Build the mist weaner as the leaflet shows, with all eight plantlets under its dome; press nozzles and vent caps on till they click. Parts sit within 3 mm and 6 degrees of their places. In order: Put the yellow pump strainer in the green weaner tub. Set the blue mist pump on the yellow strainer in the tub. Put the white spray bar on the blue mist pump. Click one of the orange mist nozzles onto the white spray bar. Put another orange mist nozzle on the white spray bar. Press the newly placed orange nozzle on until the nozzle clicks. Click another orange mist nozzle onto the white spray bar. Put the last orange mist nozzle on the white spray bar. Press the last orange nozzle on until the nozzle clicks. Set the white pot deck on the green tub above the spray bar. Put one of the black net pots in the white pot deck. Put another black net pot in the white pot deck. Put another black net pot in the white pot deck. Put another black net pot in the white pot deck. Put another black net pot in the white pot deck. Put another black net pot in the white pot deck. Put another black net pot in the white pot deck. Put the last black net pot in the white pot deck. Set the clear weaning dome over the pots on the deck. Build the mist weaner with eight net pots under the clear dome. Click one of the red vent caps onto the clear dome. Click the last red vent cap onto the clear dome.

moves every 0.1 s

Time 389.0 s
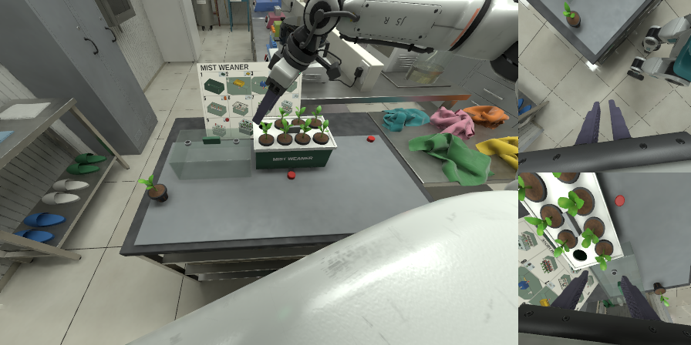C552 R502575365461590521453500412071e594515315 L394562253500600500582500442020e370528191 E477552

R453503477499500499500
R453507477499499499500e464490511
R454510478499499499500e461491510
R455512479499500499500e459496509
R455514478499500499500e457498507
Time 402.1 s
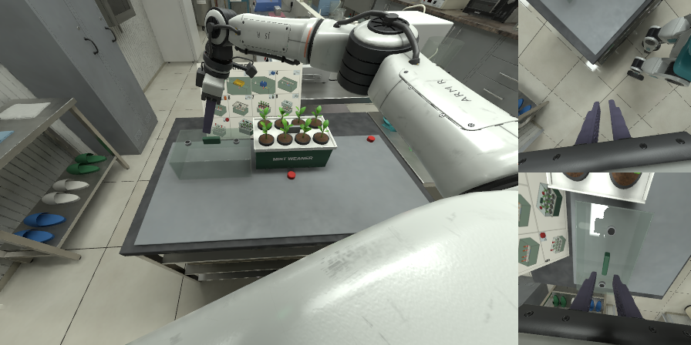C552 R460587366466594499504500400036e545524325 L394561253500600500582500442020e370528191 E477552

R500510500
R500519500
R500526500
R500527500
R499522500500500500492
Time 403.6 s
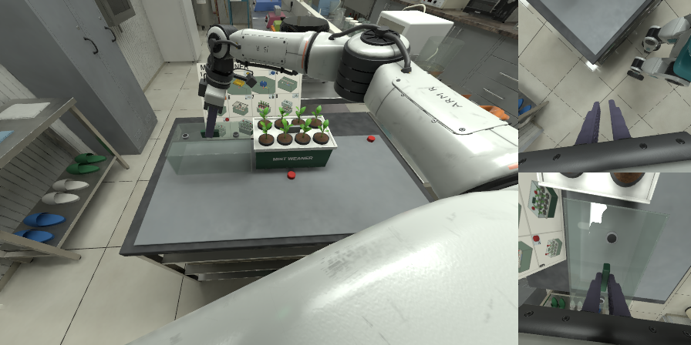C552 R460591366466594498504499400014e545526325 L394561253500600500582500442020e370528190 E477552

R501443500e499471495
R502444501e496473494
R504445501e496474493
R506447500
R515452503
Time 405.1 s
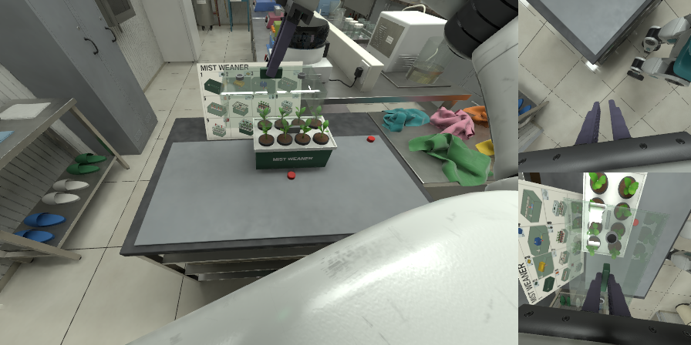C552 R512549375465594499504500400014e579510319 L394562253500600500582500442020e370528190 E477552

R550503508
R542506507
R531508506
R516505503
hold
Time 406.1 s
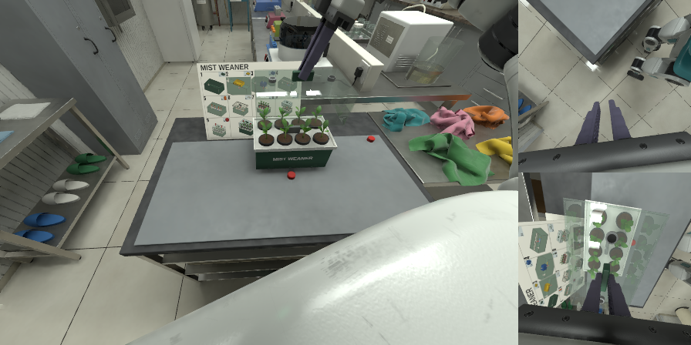C552 R532553378466594499503500400014e590513316 L394562253500600500582500442020e370528190 E477552

R498522499
R498530499
R499532500
R500530499
R501524499
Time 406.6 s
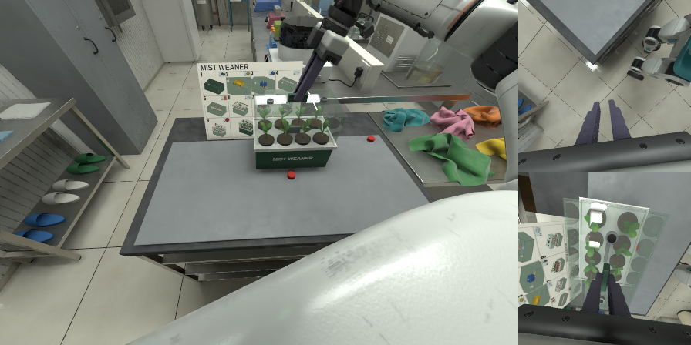C552 R532570378466594499503500400014e594520316 L394562253500600500582500442020e370528190 E477552

R500515500
R500508500
R500503500
R500500499
hold
hold
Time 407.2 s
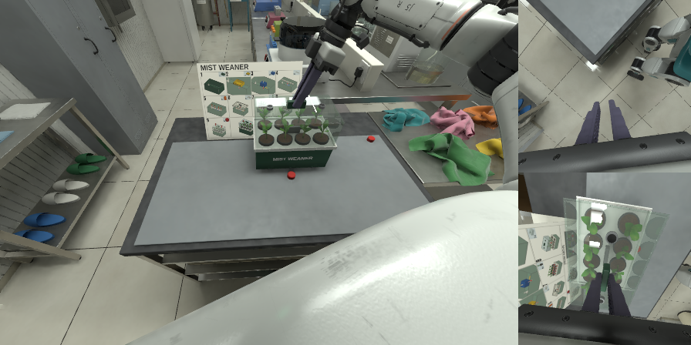C552 R531574378466594499503500400014e594522316 L394562253500600500582500442020e370528190 E477552

R500499500500500500510
R500499500500500500506
hold
hold
hold
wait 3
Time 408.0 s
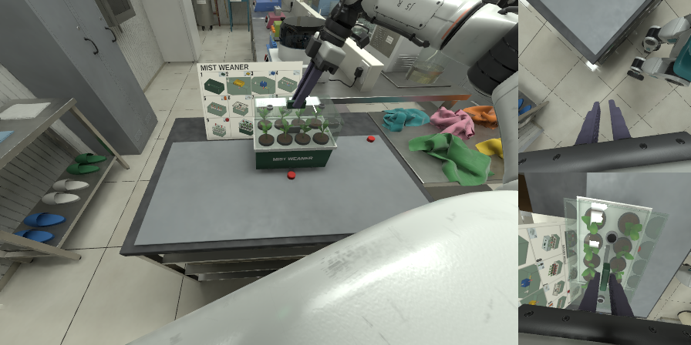C552 R531574378466594499503500400020e594522316 L394562253500600500582500442020e370528191 E477552

R500486499500499500500
R501473497500497499526
R501476492501491497500
R501487488501485495500e492490502
R501495486501482494500e492490502
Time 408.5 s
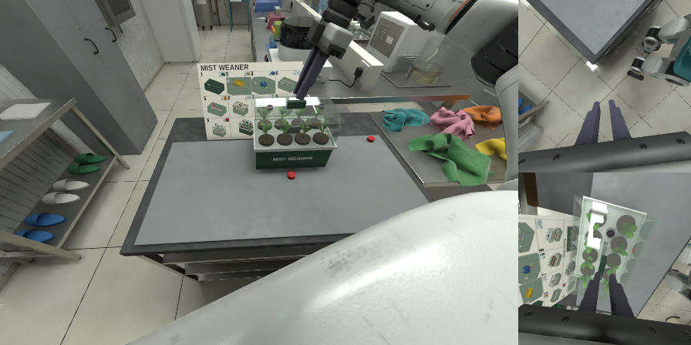C551 R532565375470595495516500401020e592517317 L394562253500600500582500442020e370528191 E477552

R502497486501482494500
R502497486502482494500
R502498487502482494500
R501498487503481494500
R501498487503482495500
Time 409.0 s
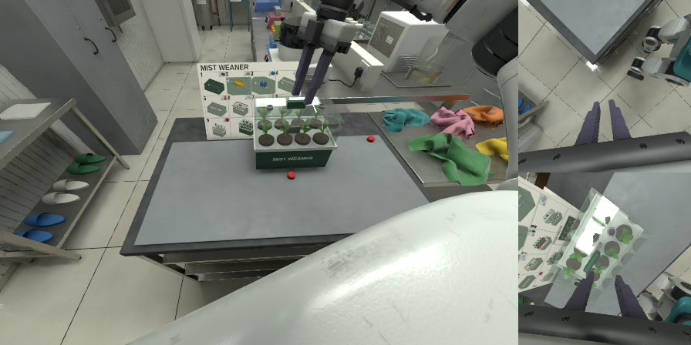C552 R533564368483598491549500413046e590515317 L394562253500600500582500442020e370528191 E477552

R501499487503482495500
R502501487503482495500
R501504487504482496500
R501506488504482496500
R501507488504482496500
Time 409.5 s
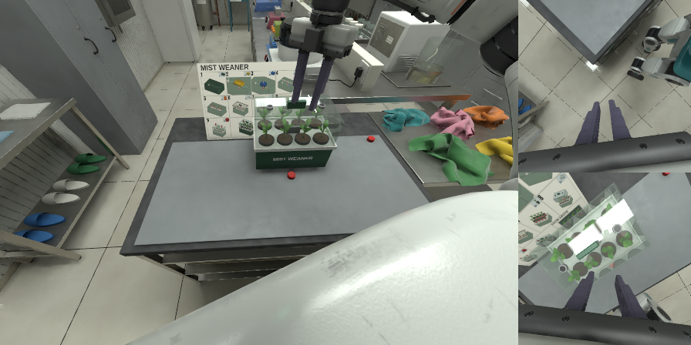C552 R533565361495600495576500435046e592514316 L394562253500600500582500442020e370528191 E477552

R501508488505482496500
R501508489505482497500
R500507489505482498500
R500508489505482498500e509500495
R500508488505483498500
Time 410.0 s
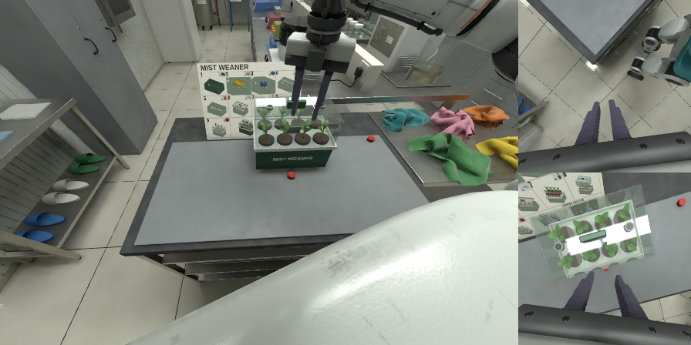C552 R533569354501600504594500465046e596515314 L394562253500600500582500442020e370528191 E477552

R500509488506483498500
R499514489506482499500
R499528491505483499500
R500542492504486499500
R499551494503491500500
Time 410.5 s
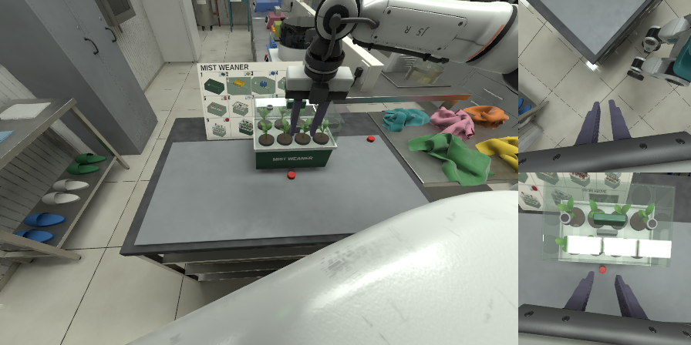C551 R533582349501599515600500496046e602521311 L394562253500600500582500442020e370528191 E477552

R499554496502495501500e505516499
R500555497501496500500
R500553498500497500500
R499546499500498501500
R500535500
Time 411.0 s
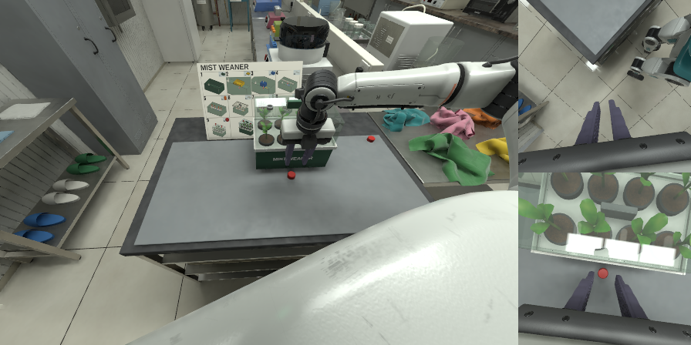C552 R533611347499599517600500504046e603530312 L394561253500600500582500442020e370528191 E477552

R500519500
hold
R500499500
hold
hold
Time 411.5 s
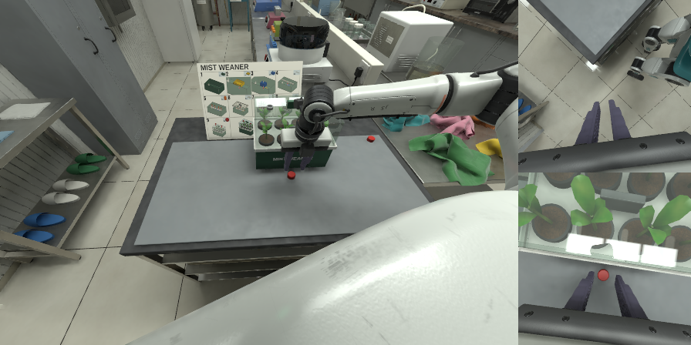C552 R533616347499599517600500504046e603532312 L394561253500600500582500442020e370528191 E477552

hold
R499508500
R498516500
R499520500
R499521500
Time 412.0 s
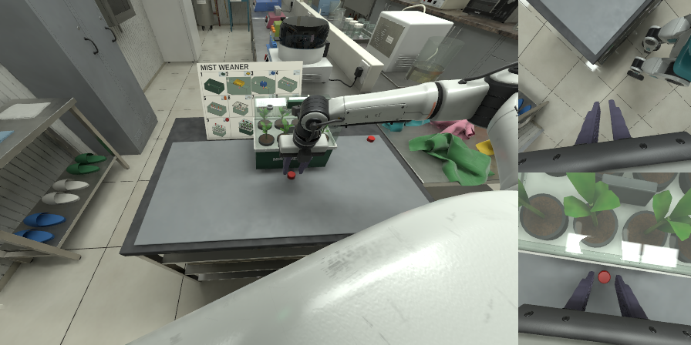C552 R532622347499599517600500504046e602534313 L394561253500600500582500442020e370528191 E477552

R500517500
R500511500
R500505500
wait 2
R500500500500500500460
R500500500500500500460
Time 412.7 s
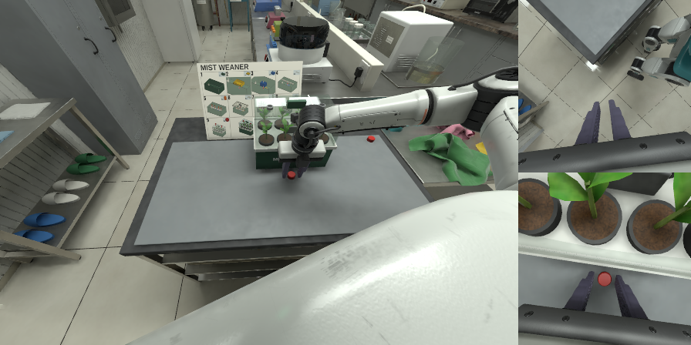C552 R532627347499599517600500504046e600536314 L394561253500600500582500442020e370528191 E477552

R500501500500500500460
hold
R500500500500500500471
hold
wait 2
R500488500
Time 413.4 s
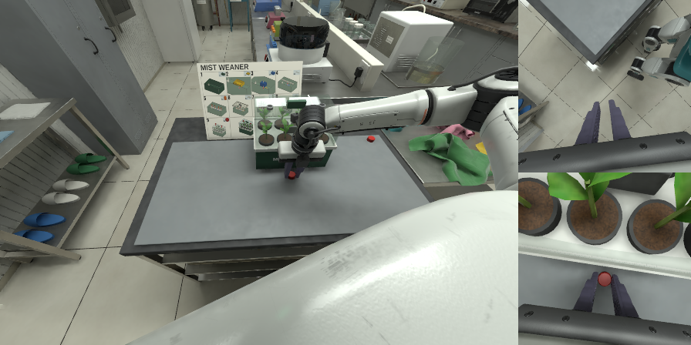C552 R532626347499599517600500504029e600536314 L394561253500600500582500442020e370528191 E477552

R500474500e504488499
R500461501e504483497
R500453501e505482496
R499450501
R499450502500500499500
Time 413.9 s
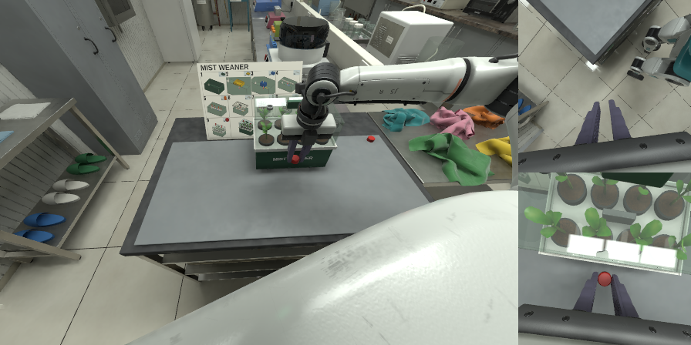C552 R532603348499598517600501504029e603528312 L394562253500600500582500442020e370528191 E477552

R499450503
R498450503
R496450505
R494452509e489480503
R489457517e482480507
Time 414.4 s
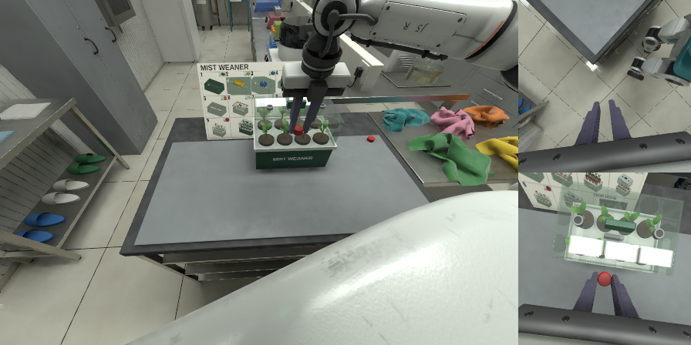C552 R530575351499599517600500504029e600519312 L394562253500600500582500442020e370528191 E477552

R484464526e475482510
R479474534
R475483540
R474489542
R474493541501501501500
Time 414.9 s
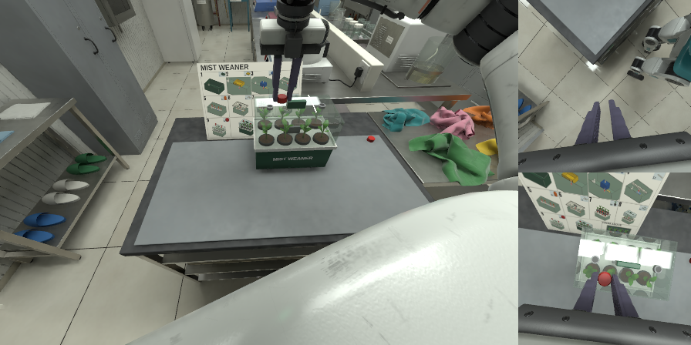C552 R517564371499599516600500504029e582512319 L394562253500600500582500442020e370528191 E477552

R478496535
R484498528
R492500516
hold
hold
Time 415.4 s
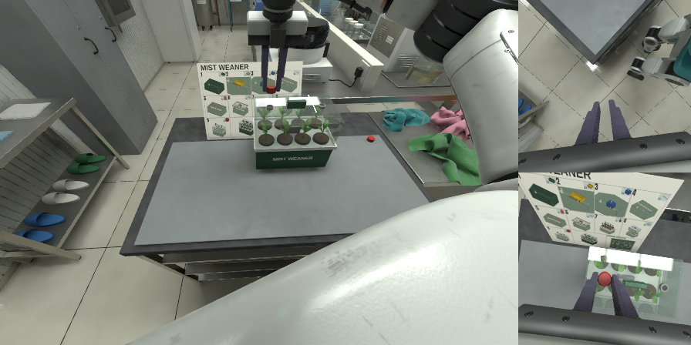C552 R512563381499599517600501503029e569512322 L394562253500600500582500442020e370528191 E477552

R500500500
R499501499
R499508494
R499516489499500500500
R500521492
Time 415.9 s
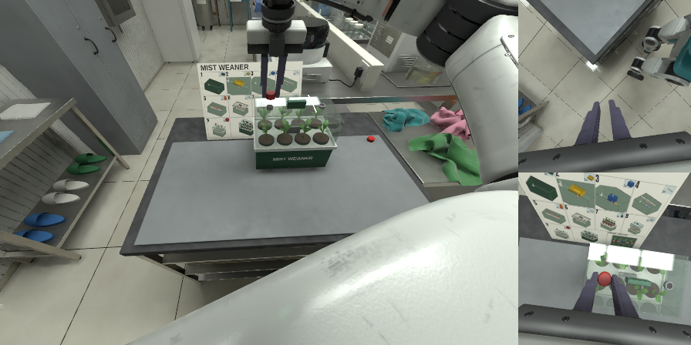C551 R511567378499599517600501503029e571513322 L394562253500600500582500442020e370528191 E477552

R500522497
R500514500
R500504500
hold
hold
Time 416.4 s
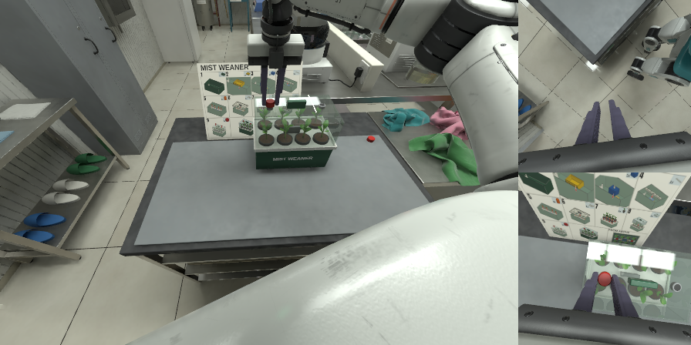C551 R511572378499599516600501503029e572516323 L394562253500600500582500442020e370528191 E477552

R500502500
R500503500
R501504500
R500505500
R500505500
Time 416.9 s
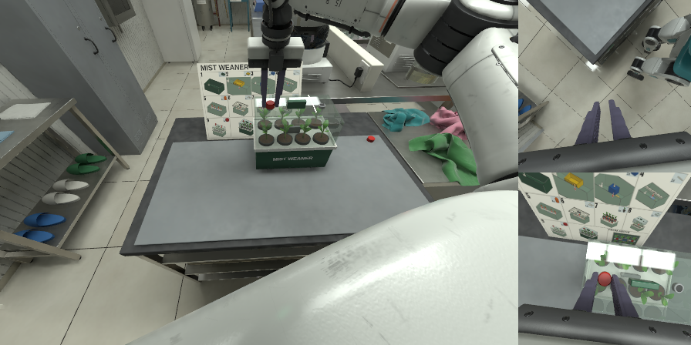C551 R511574378499599517600501503029e573516323 L394562253500600500582500442020e370528191 E477552

R500507500
R500507500
R500505500
R500507500
R500509500
